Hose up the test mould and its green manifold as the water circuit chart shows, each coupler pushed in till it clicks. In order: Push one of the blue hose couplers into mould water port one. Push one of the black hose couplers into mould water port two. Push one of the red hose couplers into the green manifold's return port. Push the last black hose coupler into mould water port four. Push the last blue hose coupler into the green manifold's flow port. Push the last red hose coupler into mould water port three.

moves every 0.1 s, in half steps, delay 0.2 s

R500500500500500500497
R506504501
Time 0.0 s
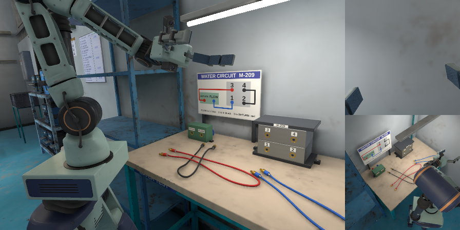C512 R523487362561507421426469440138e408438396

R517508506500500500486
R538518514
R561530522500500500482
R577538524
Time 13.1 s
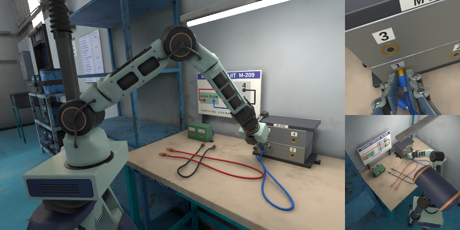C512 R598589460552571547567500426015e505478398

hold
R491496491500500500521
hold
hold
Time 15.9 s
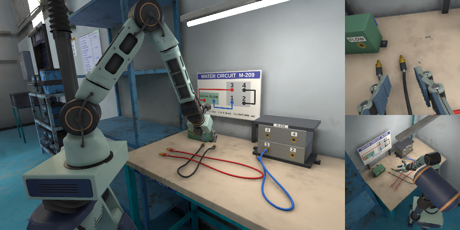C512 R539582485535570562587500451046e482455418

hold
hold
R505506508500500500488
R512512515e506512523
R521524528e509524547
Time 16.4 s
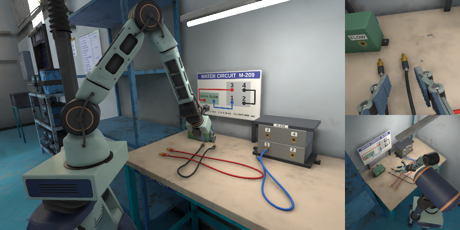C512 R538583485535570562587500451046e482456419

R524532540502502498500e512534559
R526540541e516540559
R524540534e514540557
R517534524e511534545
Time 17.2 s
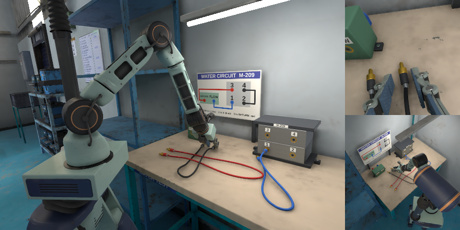C512 R546596497536569563587500451034e488469437

R500504502
R500504500500500500466
hold
hold
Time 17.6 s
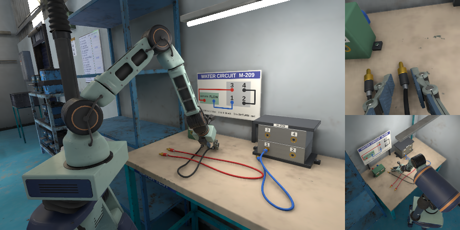C512 R546597498536569563587500451034e487470439

hold
hold
hold
hold
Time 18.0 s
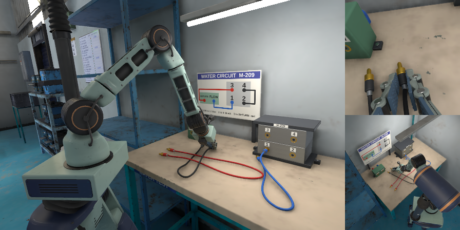C512 R546598498536569563587500451015e487470439

hold
R504490496
R505472493
R503444492
R505422487
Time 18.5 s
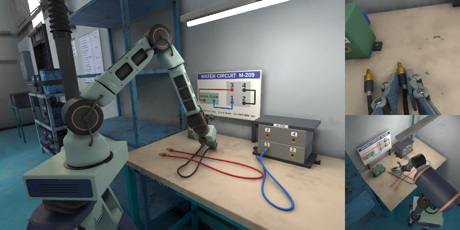C512 R547594497536569563587500451015e486468437

R508408483500502500500
R514402476502502500500
R519402470504504498500
R524404461508506495500
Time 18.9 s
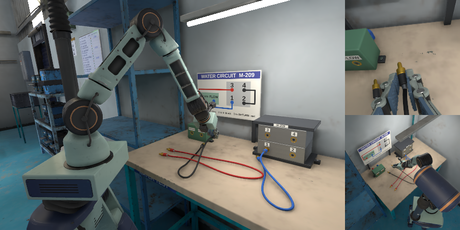C512 R549576493537569562586500449015e478456427

R533414452513506493500
R543422445519506490500
R550436436521508488500
R555448430519508488500
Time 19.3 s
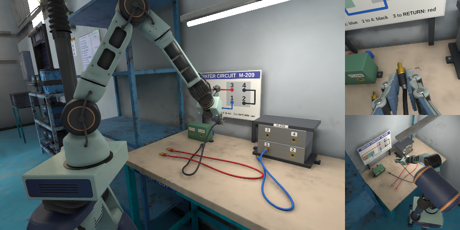C512 R557555481545559567583500445015e471448416

R561464425515508490500
R566478421509508493500
R566490417504508498500
R566496417496510502500
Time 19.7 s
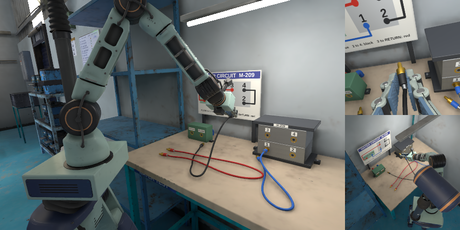C512 R568548467552549570580500440015e474448410

R566506419489510507500
R568514418483510512500
R566524423481510514500
R565534425481510514500
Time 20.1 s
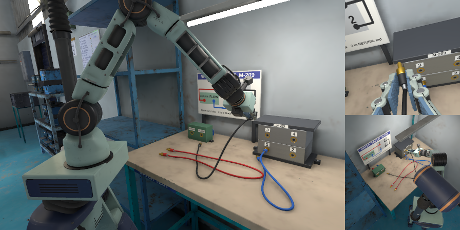C512 R583549448553557563576500435015e479451406

R561550433483508514500
R558566444487508511500
R548580463492508505500
R536590478
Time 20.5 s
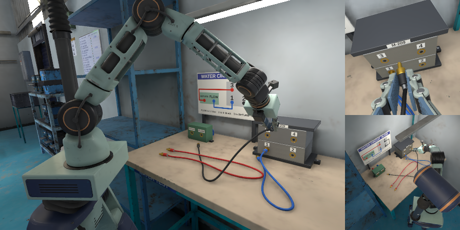C512 R596560433550569552572501431015e490461407

R529596489498502500500
R530594495500502500500
R529574507
R528552513
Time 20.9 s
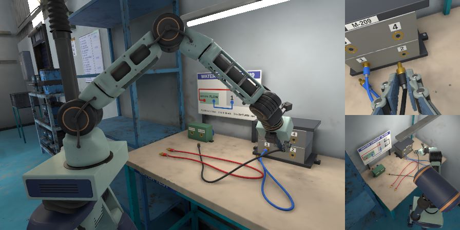C512 R604580430550570550570500429015e502474405

R524528518
R518514518
R509504511
hold
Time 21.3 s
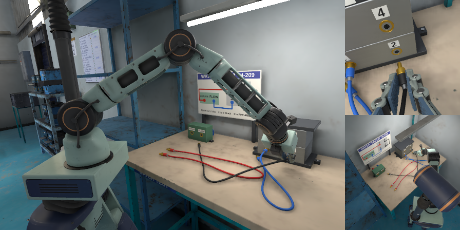C512 R609589434551570550570500429015e507482406

R500498500
hold
hold
R507500505
R513500513
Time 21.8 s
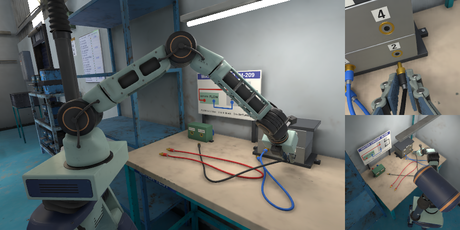C512 R609588434551570550570500429015e507482407

R516500516
R514500517
R511498513
R509500509
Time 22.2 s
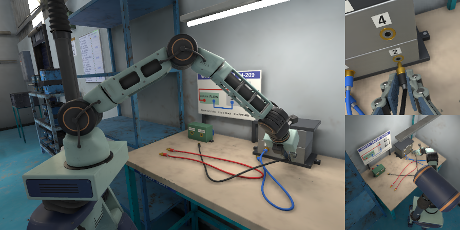C512 R613588437551570550570500429015e508485408

R507502507
R507504505
R509502509
R511500513
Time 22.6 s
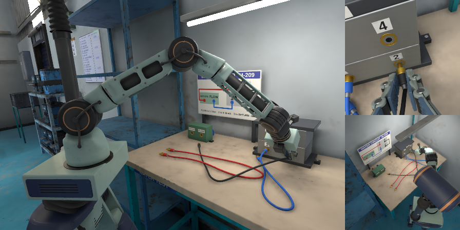C512 R614589439551570550570500429015e509486410

R518496520
R525496526
R527494529
R532494535
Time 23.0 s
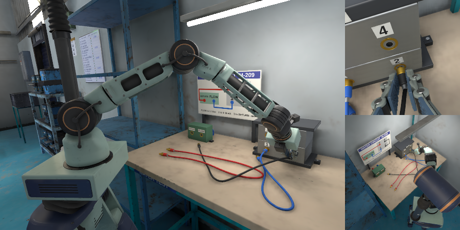C512 R616589440550571549570500429015e510489411

R527494531
R523494524
R511496513
R502496502
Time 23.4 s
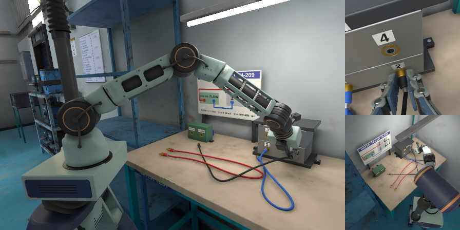C512 R617589442549572549570500429016e510490413

R495498494
R491498491
R489498491
hold
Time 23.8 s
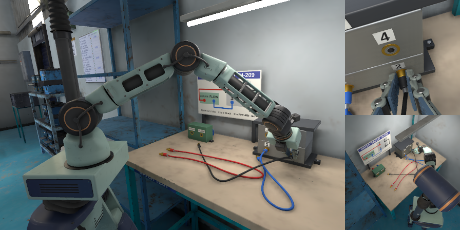C512 R617589442551570550570500429015e510488411

hold
R491498489500500502521
hold
hold
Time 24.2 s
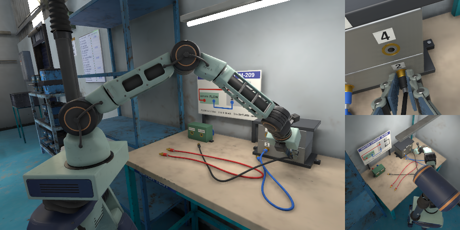C512 R617589442552570550570500428016e510488411

hold
R500502502
hold
R496496496
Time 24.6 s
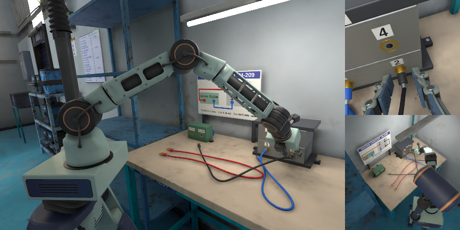C512 R616588440551570550570500428036e509487410

R491488489
R478470478500498500500
R462452468
R445440470500492500500
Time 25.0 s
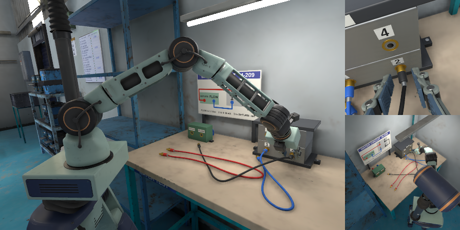C512 R612584437551570550570500429036e508484409

R428438483500482500500
R422446500498474502500
R422460520498466502500
R425472536500460502510
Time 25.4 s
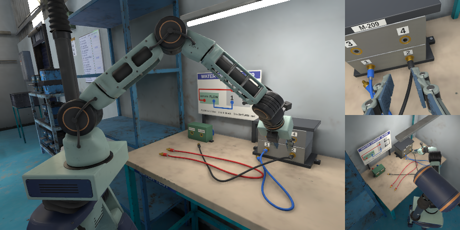C512 R597571435544570557580499440036e499469406

R430482542500460502500
R434486541498462502500
R432484543498460502500
R434488541500460502500
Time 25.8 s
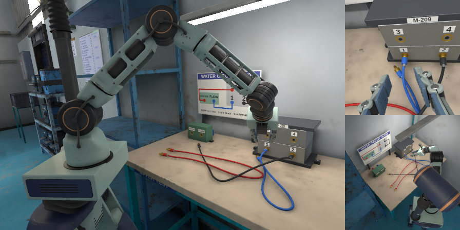C512 R582567443525571566594499465046e495465406

R434492541500462502500
R434496541500462502500
R432498543500460500500
R436504541500462500500
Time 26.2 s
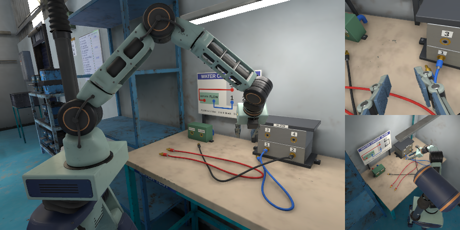C512 R567565453505571570600500494046e493463407

R434506539500462502500
R434510539498462502500
R436512539498462500500
R436514541500462500500
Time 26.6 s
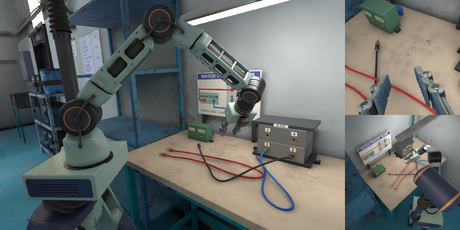C512 R552567462484572568597500523046e493464410

R436516539500464500500e503510530
R436518539500462500500
R436520539500462500500
R437520537498462500500
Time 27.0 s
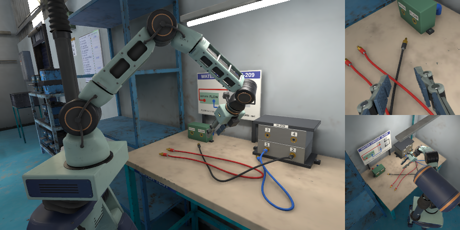C512 R540570469468572562589500546046e494465416

R437522537498462500500
R434526541500464500500
R426530544500464500500
R424530546500470500500
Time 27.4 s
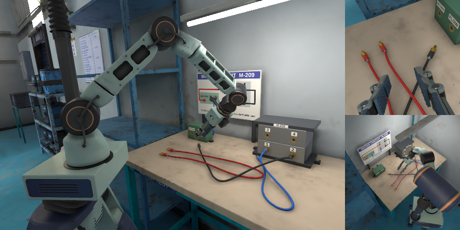C512 R526575478452572550572500569046e494469424

R424532546500478500500
R439526536500488500500
R460518522
R479510512
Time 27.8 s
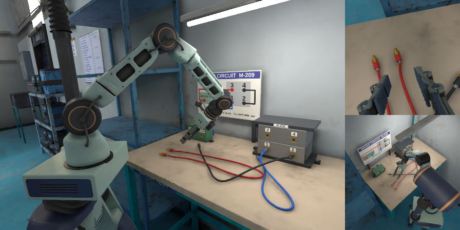C512 R509582488444572540558500581046e492470431

R492502505500500500500
hold
hold
hold
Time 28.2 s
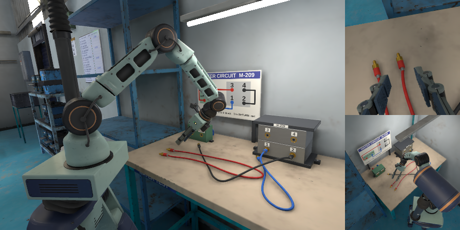C512 R507583489444572540558500581046e492470432

R492506505500500500488
R483512512500498500500
R470522519500494502500
R459532526500492502500
R457540527502494502500
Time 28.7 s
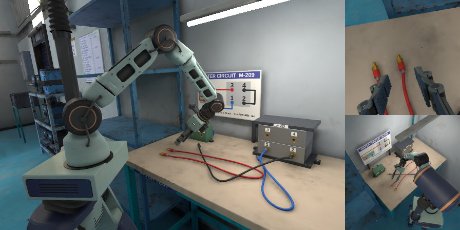C512 R504585492443572539557500582046e492471434

R460542524502494500500
R474536517
R483528510
R490522505
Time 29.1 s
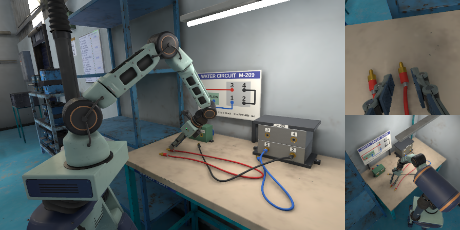C512 R495595497441571537553500585034e493476438

R494518503
hold
R498506502500500500466
hold
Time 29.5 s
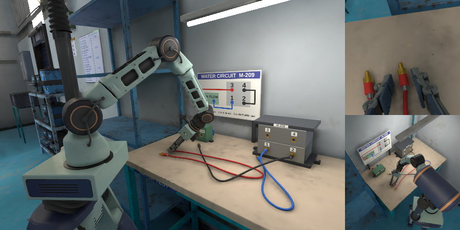C512 R494597498440571537553500585034e494477439

hold
hold
hold
hold
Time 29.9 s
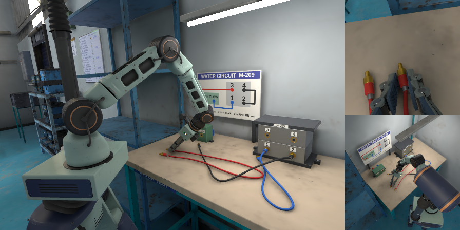C512 R494597498440571537553500585015e494478439

hold
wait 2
R505492508
R508480517500502500500
R513458529500506500500
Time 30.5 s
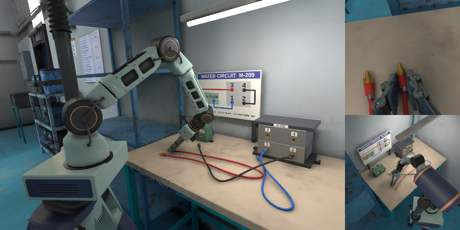C512 R494597498440571537553500585015e493478439

R518442536500510500500
R516448535500522500500
R511468525500532498500
R510478517498538498500
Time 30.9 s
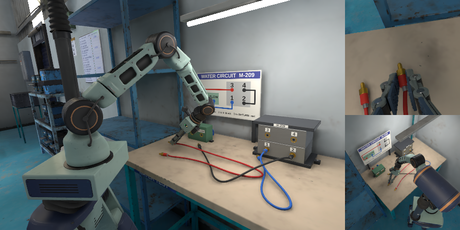C512 R497587505444572542560500580015e490472439

R509482513498538496500e468460487
R507484513496538496500
R505482514496538496500
R508484515496536496500
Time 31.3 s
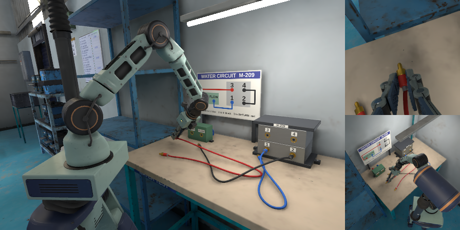C512 R499583509460574555581500559015e483464436

R508484515496536498500
R508484515496536498500
R507484513496538498500
R506486515496538498500
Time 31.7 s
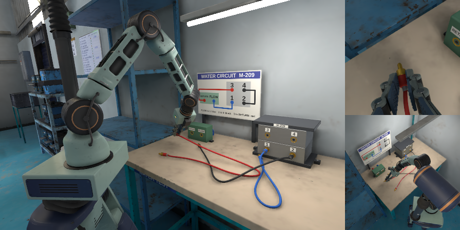C512 R501579512480576562595500531015e476457433

R506486517498536500500
R508486519500538500500
R510488519500538500500
R508492519502538500500
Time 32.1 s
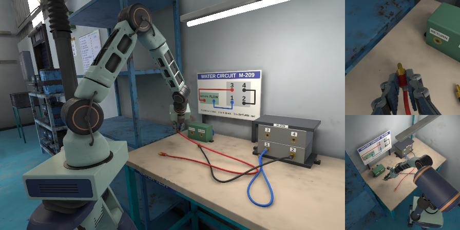C512 R503576516498577564600500502015e470452432

R506496519504538500500e475492511
R506502519504538500500e457496535
R504508518504538500500e443500552
R504514516504538498500e436506561
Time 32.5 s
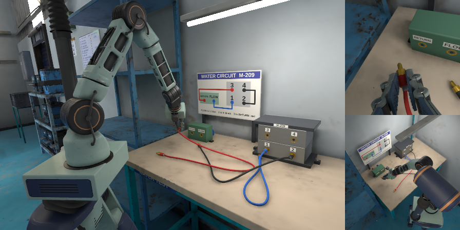C512 R504576520514576564597501478015e464451435

R505518512504538498500e428512566
R505518510504538498500e417518569
R503518510504538498500e411524570
R503520514502540496500e407534570
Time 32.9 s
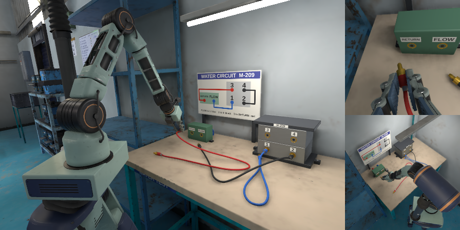C512 R505580522532574559588501452015e449453449

R508524517502538496500e409544568
R513530525502528498500e434550561
R517532530502516500500
R519524528
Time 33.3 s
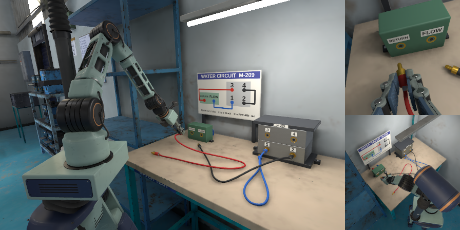C512 R506585526547573550572500431015e433462463

R516512520500502500500
R509504511
hold
hold
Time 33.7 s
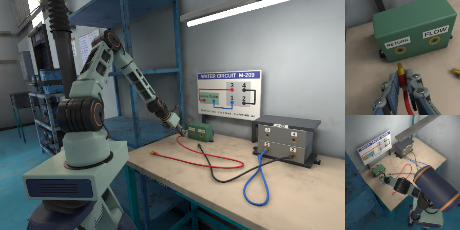C512 R510588530549573548570500429015e433466467

R500500500
R502500502
R508500503500502500500
R513500507
R517498508500502500500
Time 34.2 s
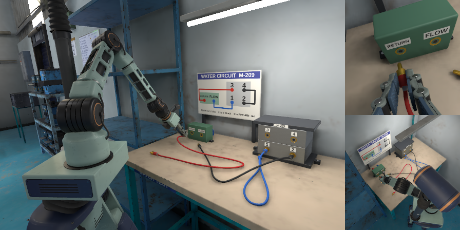C512 R510589531549573548570500429015e434467467

R517498508
R515500508500502500500
R513498511
R513498509
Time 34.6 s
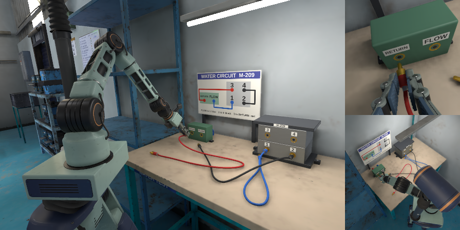C512 R514589532549573548569500428015e436468468

R511500507
R507504507
R505504508
R509502507
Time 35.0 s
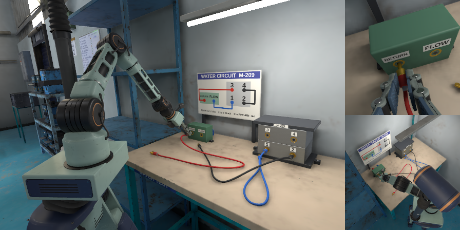C512 R517589534550573548569500428015e438469469

R513498513
R520496520
R525494526
R527492527
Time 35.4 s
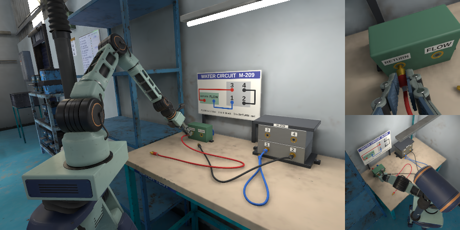C512 R518589536549573547569500428015e440469469

R529492531
R529494529
R502504502500500500500
hold
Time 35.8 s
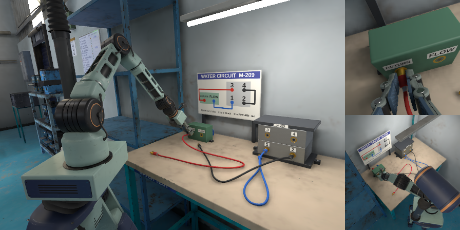C512 R519589537548575545569499428015e443469468

hold
hold
hold
hold
